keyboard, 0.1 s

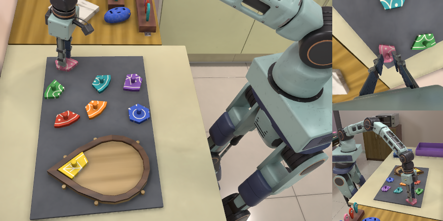R -241 780 774, -12 99 2, -18 0 -98, 30. Base. Camera 827, 10 80 60, 99 -12 0

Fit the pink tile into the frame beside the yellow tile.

> f1 x30
